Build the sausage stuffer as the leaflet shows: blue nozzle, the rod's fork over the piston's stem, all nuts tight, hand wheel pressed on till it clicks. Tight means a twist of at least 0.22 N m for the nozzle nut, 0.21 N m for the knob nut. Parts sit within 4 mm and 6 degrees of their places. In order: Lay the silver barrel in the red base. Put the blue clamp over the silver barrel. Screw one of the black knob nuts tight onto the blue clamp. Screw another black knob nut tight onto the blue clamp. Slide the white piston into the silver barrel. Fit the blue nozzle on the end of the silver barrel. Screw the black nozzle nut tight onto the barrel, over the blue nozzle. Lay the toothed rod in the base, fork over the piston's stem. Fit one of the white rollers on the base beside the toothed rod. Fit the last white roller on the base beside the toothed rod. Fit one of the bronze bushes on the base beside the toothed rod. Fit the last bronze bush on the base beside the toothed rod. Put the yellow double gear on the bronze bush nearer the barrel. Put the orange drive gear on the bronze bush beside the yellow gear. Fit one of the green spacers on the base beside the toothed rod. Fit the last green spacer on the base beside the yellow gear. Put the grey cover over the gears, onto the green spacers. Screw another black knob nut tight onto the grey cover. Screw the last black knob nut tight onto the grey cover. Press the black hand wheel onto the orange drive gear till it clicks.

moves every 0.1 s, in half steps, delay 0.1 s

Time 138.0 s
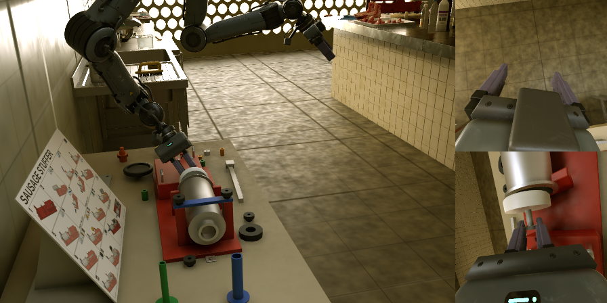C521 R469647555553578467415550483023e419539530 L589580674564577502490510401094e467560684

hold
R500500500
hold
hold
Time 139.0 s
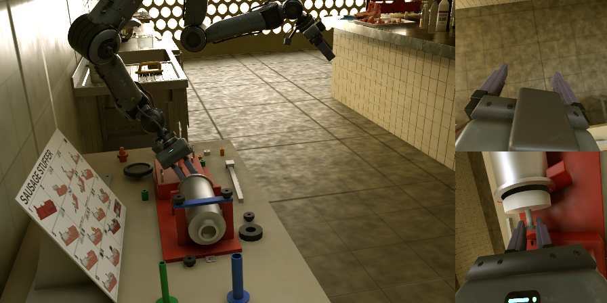C521 R470648554552580470415550486023e419539526 L590580674564577501490510401094e467560684

R501498493
R501496496500500500500
R501496496
R501498496
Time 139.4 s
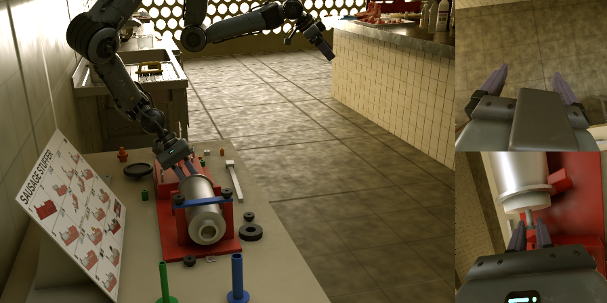C521 R470648553552580471415550486023e420538525 L590580674564577501490510401094e467560684

R501500493496500499500
R501502490493500499500
R503504491493500499500
R501504490493500499500
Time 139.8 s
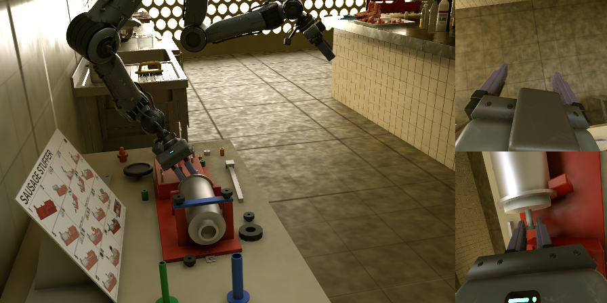C521 R470648551552579468415550484023e420539526 L589580674564577501490510401094e467560684

R501502490
R501500490
R502498489
R502498489
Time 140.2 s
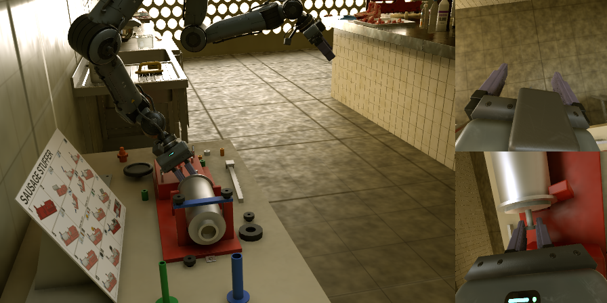C521 R471649549553578467415550483023e420539526 L590580674564577501490510401094e467560684

R502500489
R503500491
hold
hold
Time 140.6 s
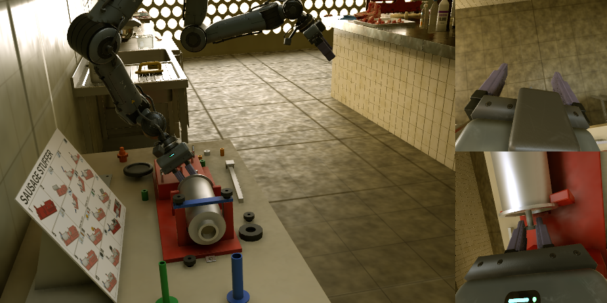C521 R472649547553578467415550483023e420539524 L590580674564577501490510401094e467560684

hold
hold
hold
R499500501
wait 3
R500500500500500500510
R500500500500500500509
hold
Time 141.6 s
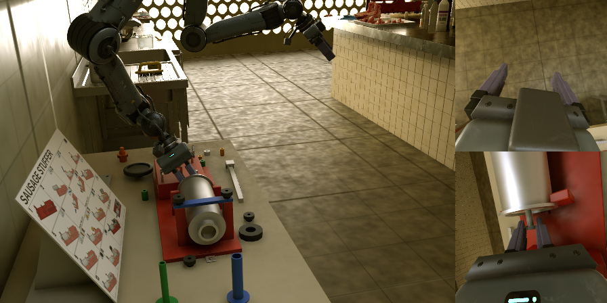C521 R471649547553578467415550483023e420539525 L590580674564577501490510401094e467560684

hold
hold
hold
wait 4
R492486506
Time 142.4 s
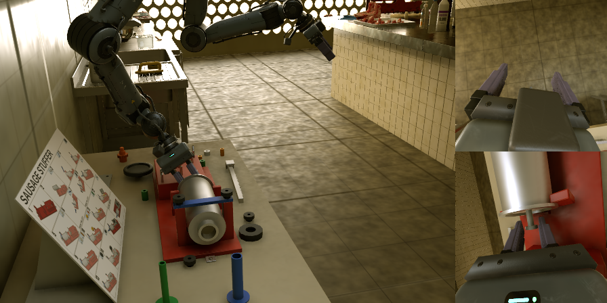C521 R471649547553578467415550483032e420539525 L590580674564577501490510401094e467560684

R482470513
R475448515
R478428515
R486408509
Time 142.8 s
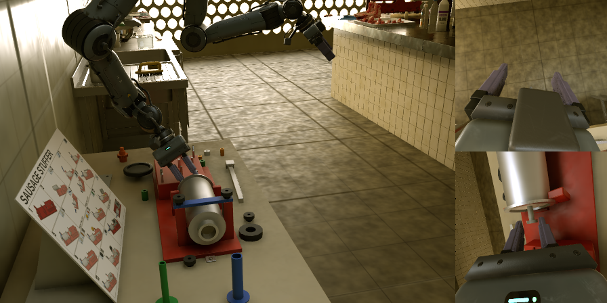C521 R467640550552578467415550483032e416533522 L590580674564577501490510401094e467560684

R494400503
R499416499
R501440499
R503468500
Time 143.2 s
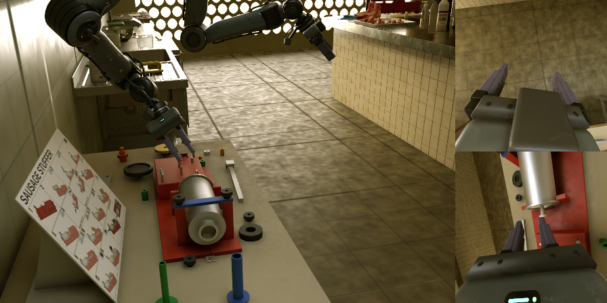C521 R466620550552579467415550483032e411525516 L589580674564577501490510401094e467560684

hold
hold
hold
B500500503
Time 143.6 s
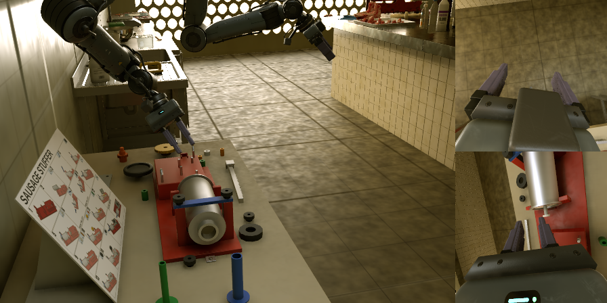C521 R466619550553578467415550483032e411524516 L590580674564577501490510401094e467560684

B500500513
B500500528
B500499542
B500499553
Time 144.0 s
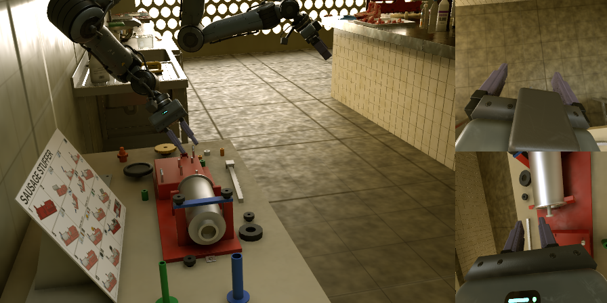C521 R472619551556578472417550475032e419524512 L583580686564577508500510400094e462560684

B500499562
B500500568
B500500571
B500499571
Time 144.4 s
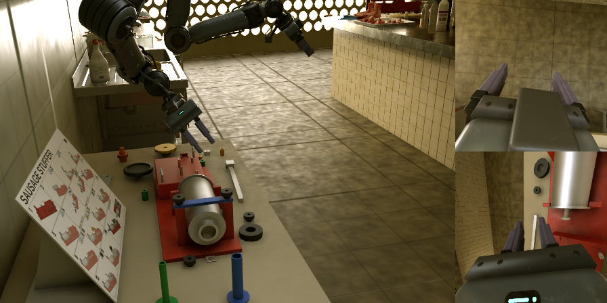C521 R484619552560578483423550460032e440524504 L568580706561577519518510402094e447561681

B500499568
B501499561
B501499551
B500500539
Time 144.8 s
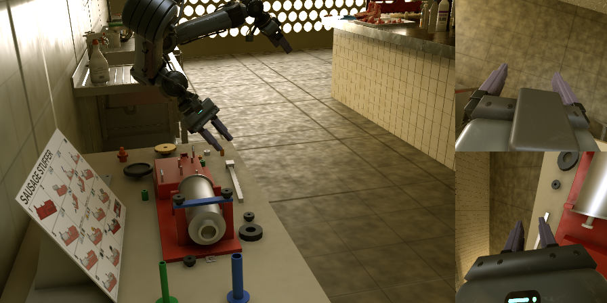C521 R496619557562578495433550445032e462524501 L547580724556577531538510408094e435561675

B500500526
B500500512
hold
hold
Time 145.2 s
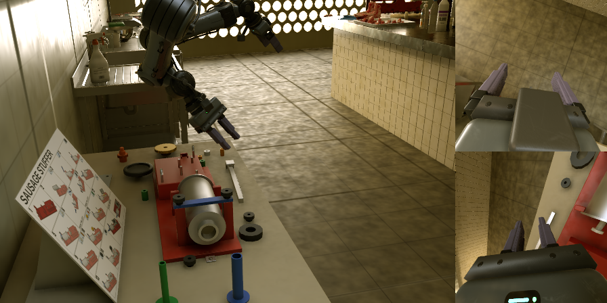C521 R498619558562578497435550443032e467524501 L543580726555577533541510409094e432560674

hold
hold
R501502482496490510500
R500502462491480519500
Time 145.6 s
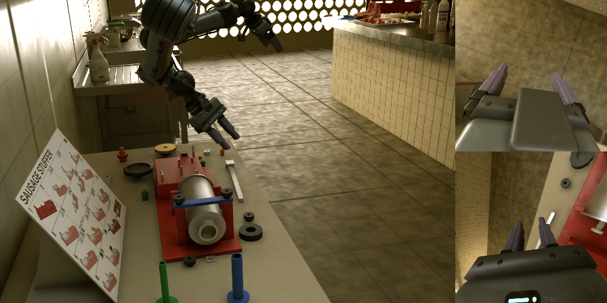C521 R498619555558581499435545439032e469523499 L543580727555577533541510409094e432560674

R504504438487470529500
R502506425483462539503e628446425
R503504418482458543500e669444437
R503504415482458543500e684438456
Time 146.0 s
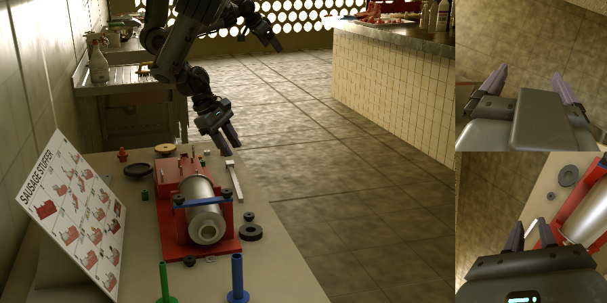C521 R498620539533594501447519417032e495512485 L543580726555577533541510409094e432560674

R503504412480458542500e669426475
R503502409480456542505e645416491
R501500408480456544500e620414503
R500500409480458544500
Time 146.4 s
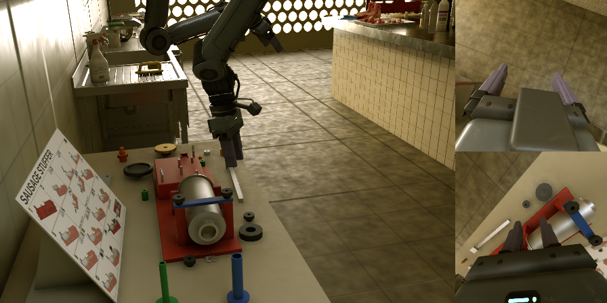C521 R499620519504600492476493403037e527496482 L543580726555577533541510409094e432561674

R499500408480458544500
R501498405480458544500
R503496404479458543500
R504496405479458543503
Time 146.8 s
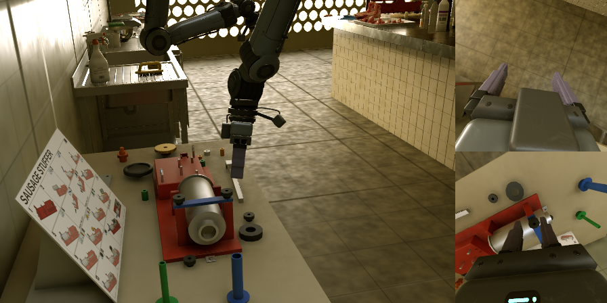C521 R500620498479594473513475404037e538487485 L543580726555577533541510409094e432561674

R504498408479458546500
R504498411479458546500
R505506416480458544500
R505514422479458543500
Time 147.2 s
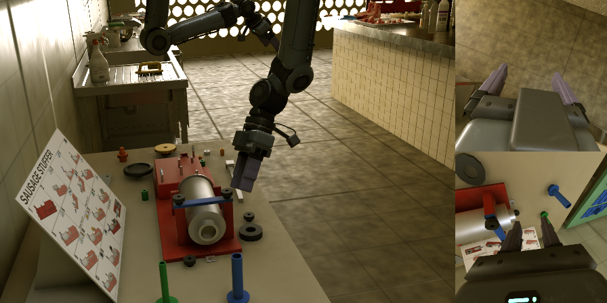C521 R501620479463578450551472419040e536494485 L543580726555577533541510409094e432561674

R504526432479458543500
R502538442479458543503
R503554453479458543500
R503566465482458543500
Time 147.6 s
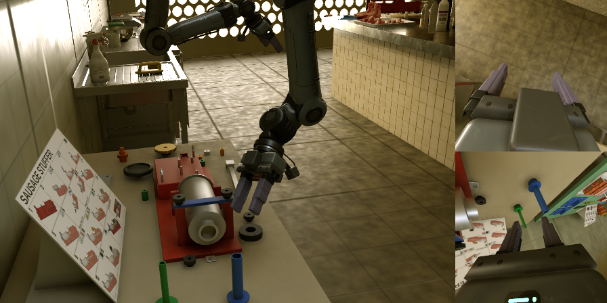C521 R503627467461558429578480441043e528517490 L543580726555577533541510409094e432561674

R501574470482458543500
R502572472481460540500
R501554476487472526500
R498532479495484511500
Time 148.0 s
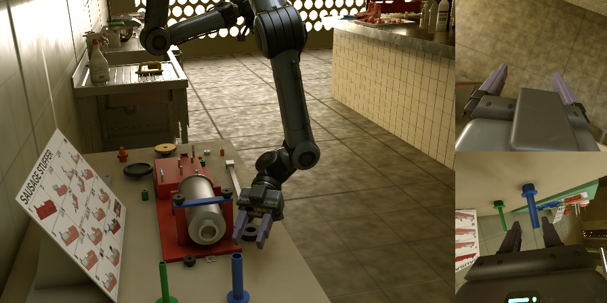C521 R503642459469538413594499466043e524540507 L543580727555577533541510409094e432561674

R495514485
R497506497
R500502503500500500500
hold
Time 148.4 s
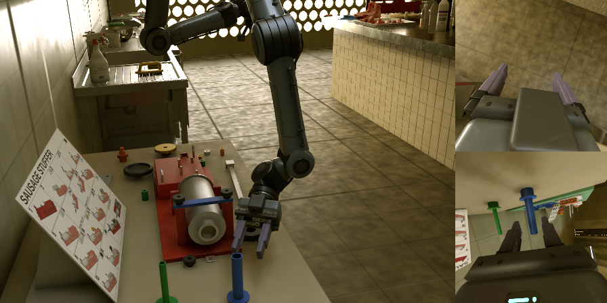C521 R503643458470537412595500468043e523541509 L543580727555577533541510409094e432561674

hold
R490510482
R482518464
R482520455
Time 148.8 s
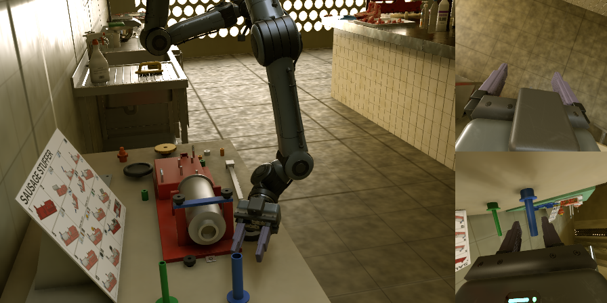C521 R501645454470537412595500468043e522542510 L543580727555577533541510409094e432561674

R483522454
R484522455
R483520457
R489516465
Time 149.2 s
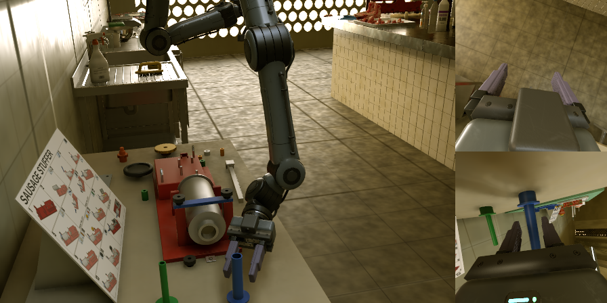C521 R497650444470537412595500468043e518547515 L543580727555577533541510409094e432561674

R492510476
R497506489
hold
hold
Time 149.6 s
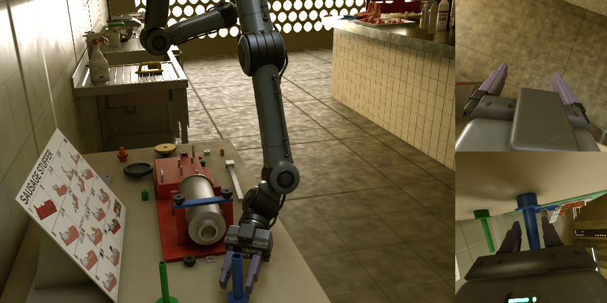C521 R496651440470537412595500468043e516549518 L543580727555577533541510409094e432561674

R501498499500500500466
hold
R500500500
hold
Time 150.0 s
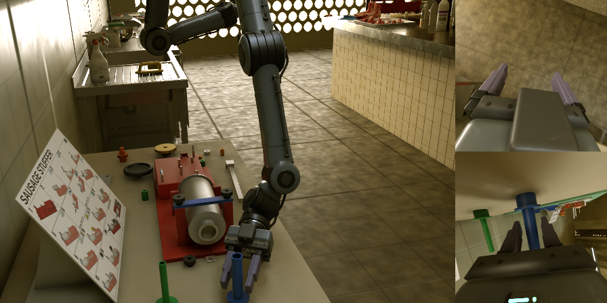C521 R496651440470537412595500468026e516549518 L543580727555577533541510409094e432561674

hold
hold
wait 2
R500486500
R500466500
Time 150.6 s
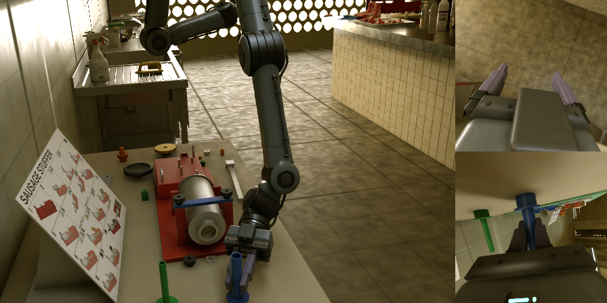C521 R496650441470537412595500468019e517548516 L543580727555577533541510409094e432561674

R500438494
R498418496
R499406499
R499400499
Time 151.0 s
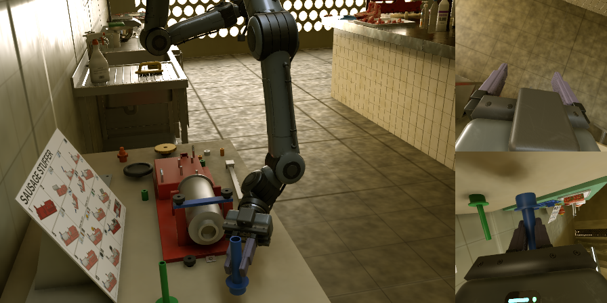C521 R496636440471538412595500468019e523531499 L543580726555577533541510409094e432561674

R500398497
R500398497
R500398497
R500398497
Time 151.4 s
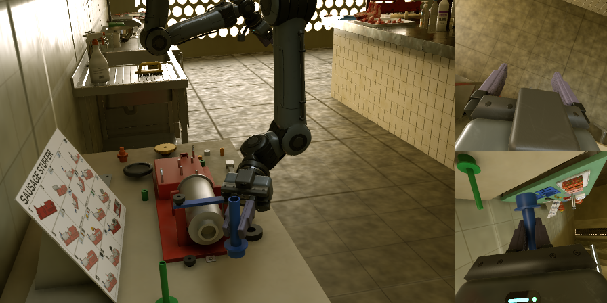C521 R496611440471538412595500468019e530512489 L543580727555577533541510409094e432561674

R500398497
R499398499
R499398499
R499402499
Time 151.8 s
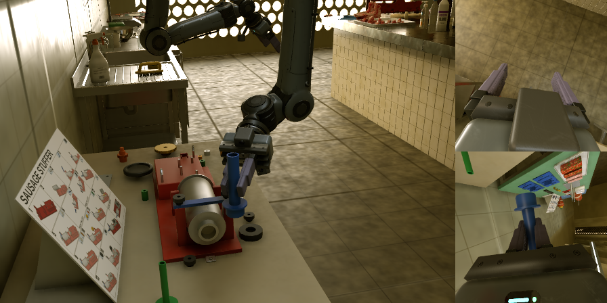C521 R496589440471538412595500468019e537493485 L543580727555577533541510409094e432561674

R500418497
R499442499
R499472499
R500492500
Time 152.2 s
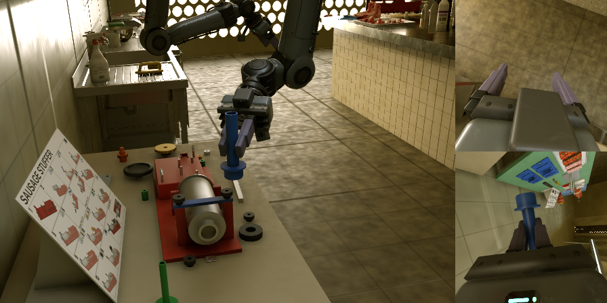C521 R496576440470537412595500468019e541481486 L543580726555577533541510409094e432561674

hold
hold
hold
hold
B500500496
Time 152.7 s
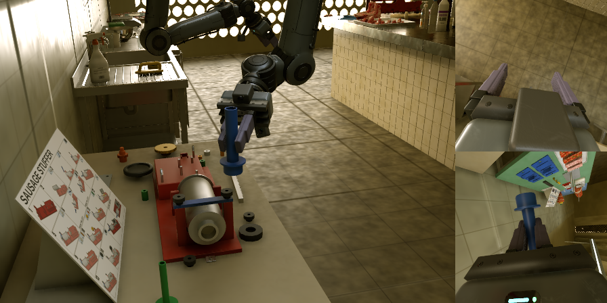C521 R496576440470537412595500468019e541481486 L543580726555577533541510409094e432561674

B500500486
B500500473
B500500459
B500500447
